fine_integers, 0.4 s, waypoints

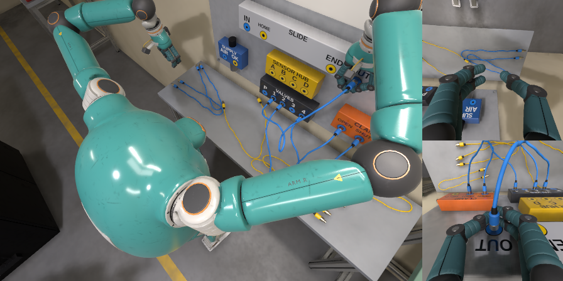R 539 -275 1162, 10 -1 -99, -3 100 -2, 0, tips 0 -7 143, 12 5 144, -12 9 145. L 343 338 1058, 13 0 -99, 0 100 0, 25, tips 0 22 145, 12 -20 147, -12 -20 147. Base. Camera 11 -368 1675, 26 44 -86, 72 -68 -13
53911,-27473,116155,-501,30410,-219,0,0,-734,14293,1152,549,14408,-1151,914,14540,34283,33760,105791,66,30099,50,2497,0,2177,14547,1152,-2048,14692,-1151,-2012,14655,0,0,0

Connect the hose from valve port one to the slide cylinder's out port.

53682,-27314,116749,-513,30348,-168,2042,0,-2039,14430,1151,2048,14521,-1152,2008,14532,34169,33814,105755,64,30100,43,2516,0,2115,14577,1152,-2058,14687,-1151,-1982,14643,7,-1,2
